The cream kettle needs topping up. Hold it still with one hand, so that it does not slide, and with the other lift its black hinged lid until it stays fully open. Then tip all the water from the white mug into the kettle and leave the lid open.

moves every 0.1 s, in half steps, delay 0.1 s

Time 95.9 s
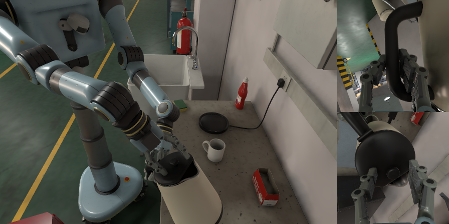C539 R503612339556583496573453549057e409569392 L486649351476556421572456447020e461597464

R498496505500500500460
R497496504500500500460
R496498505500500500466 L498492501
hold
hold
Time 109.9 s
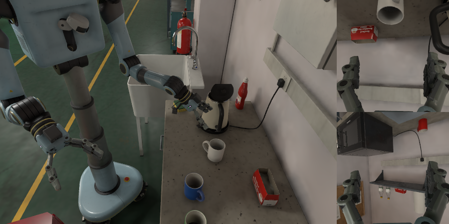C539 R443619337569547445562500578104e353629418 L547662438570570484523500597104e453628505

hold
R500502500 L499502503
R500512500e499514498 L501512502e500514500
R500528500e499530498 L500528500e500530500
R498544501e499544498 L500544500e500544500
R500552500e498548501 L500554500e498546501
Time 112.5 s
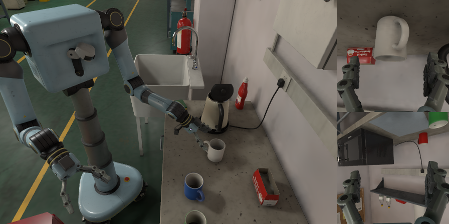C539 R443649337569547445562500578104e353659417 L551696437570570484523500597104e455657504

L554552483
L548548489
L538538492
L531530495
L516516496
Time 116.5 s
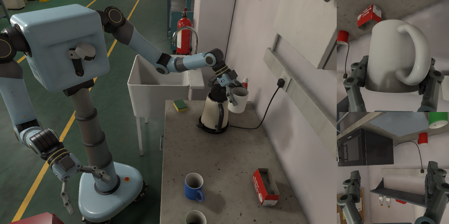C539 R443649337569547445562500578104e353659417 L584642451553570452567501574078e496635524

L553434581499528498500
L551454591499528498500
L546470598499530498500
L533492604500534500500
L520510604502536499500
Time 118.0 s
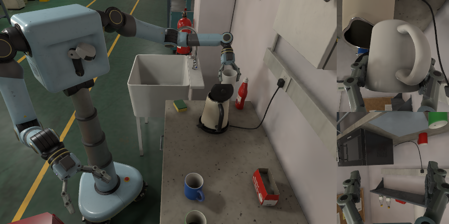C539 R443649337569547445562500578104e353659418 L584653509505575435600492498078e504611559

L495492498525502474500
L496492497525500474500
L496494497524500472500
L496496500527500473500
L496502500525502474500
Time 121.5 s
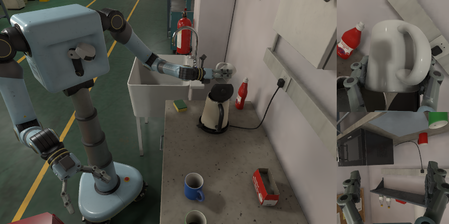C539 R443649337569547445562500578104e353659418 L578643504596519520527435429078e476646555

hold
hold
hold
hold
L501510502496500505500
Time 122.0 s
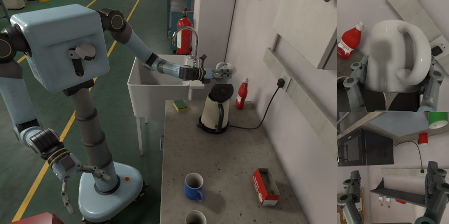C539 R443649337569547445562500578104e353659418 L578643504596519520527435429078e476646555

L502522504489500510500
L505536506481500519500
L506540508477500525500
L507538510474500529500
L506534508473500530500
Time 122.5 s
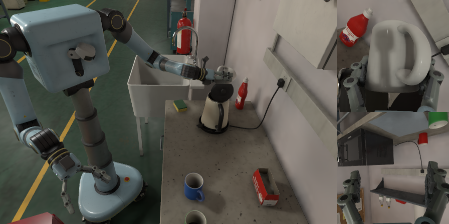C539 R443649337569547445562500578104e353659418 L580650505592534516537430439078e478643557

L506526508473500530500
L504520507473500530500
L497512508472498528500
L485506506472492524500
L459492503473484514500
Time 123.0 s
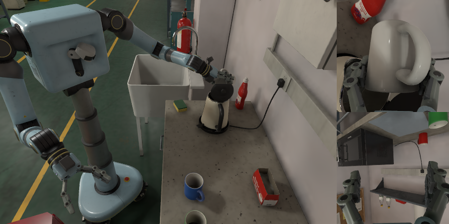C539 R443649337569547445562500578104e353659418 L581657507580559506555429457078e486632565

L434478498475474504500
L419472495475470499500
L413474488474468502500
L418482484474470502500
L426488477472472503500
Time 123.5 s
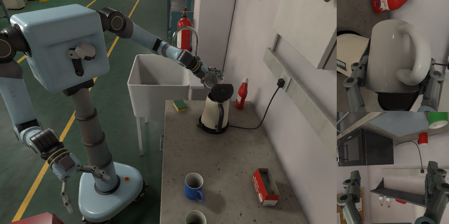C539 R443649337569547445562500578104e353659418 L563652505576564509565425488078e486628571

L434494471471474504500
L440498466469474505500
L448504459469474505500
L456510453469476505500
L462514448466478504500
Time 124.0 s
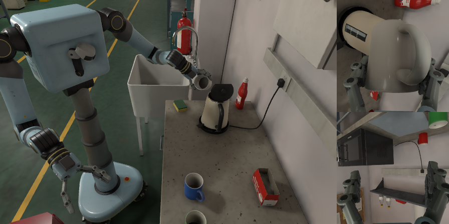C539 R443649337569547445562500578104e353659418 L548652498572569508566429522078e480639563

L466518443466478504500
L474524437467478506500
L480530430467480506500
L488538421467480506500
L497546416466480504500
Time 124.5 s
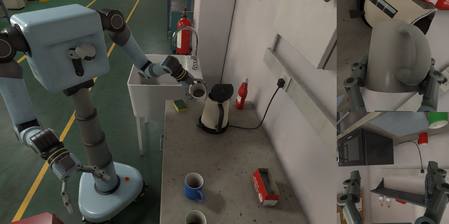C539 R443649337569547445562500578104e353659418 L542658482568574500562443554078e469653544

L512556413466478504500
L522562412467478501500
L530568415467478501500
L537572418469478500500
L544574424470478499500
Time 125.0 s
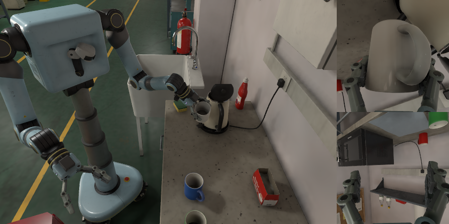C539 R443649337569547445562500578104e353659418 L547674460567574492550463578078e460659522

L546574427470478499500
L547574429468478499500
L548572431466476499500
L544572432467476501500
L537570436470478502500
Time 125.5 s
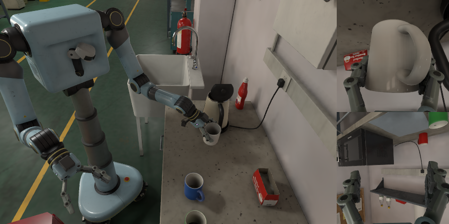C539 R443649337569547445562500578104e353659418 L559693442569571487532486594078e463655507

L525566451478484500500
L515556472485492501500
L506542490
L502532499496498502520
L501518502
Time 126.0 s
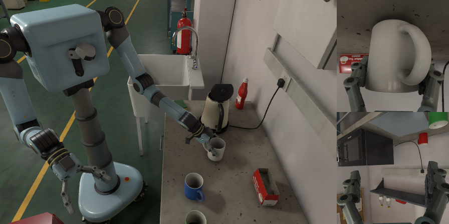C539 R443649337569547445562500578104e353659418 L564708432570569483524501597080e469649496

hold
hold
hold
hold
hold
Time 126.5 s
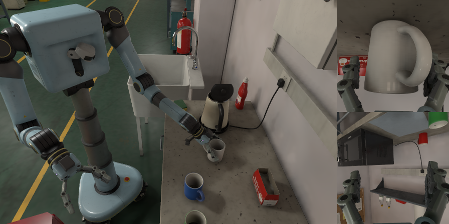C539 R443649337569547445562500578104e353659418 L564709432570570483523501597104e469648495

hold
L487486505
L472472507
L455454512
L448440513
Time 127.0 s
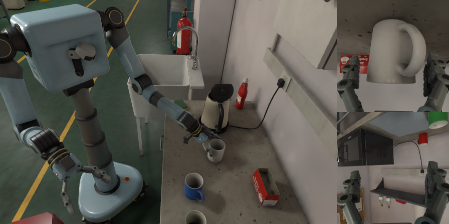C539 R443649337569547445562500578104e353659418 L561706433570570483523501597104e466651497

L445428515
L448420513
L452420511
L458426510
L468444507
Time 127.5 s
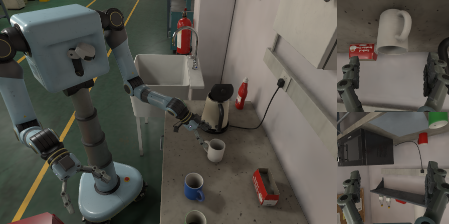C539 R443649337569547445562500578104e353659418 L548688436570570483523501597104e455657503

L478460505
L488478504502500499500
hold
hold
hold
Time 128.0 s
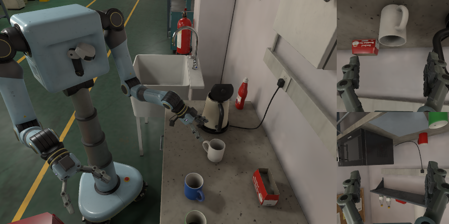C539 R443649337569547445562500578104e353659418 L544681437570570483523500597104e451658503

hold
hold
hold
hold
hold
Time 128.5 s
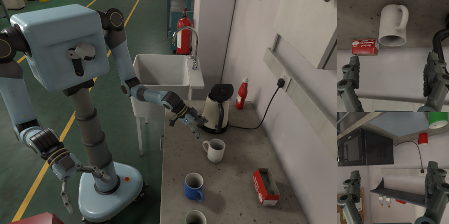C539 R443649337569547445562500578104e353659418 L544681437570570483523500597104e451658503

hold
hold
hold
hold
hold
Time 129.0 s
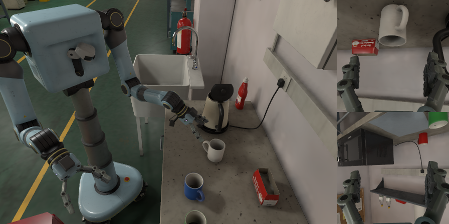C539 R443649337569547445562500578104e353659418 L544681437570570483523500597104e451658503

hold
hold
hold
hold
hold
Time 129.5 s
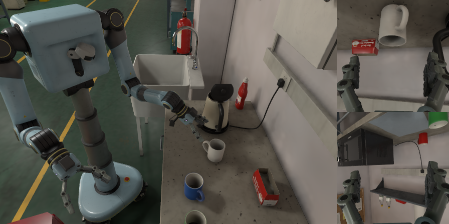C539 R443649337569547445562500578104e353659418 L544681437570570483523500597104e451658503

done
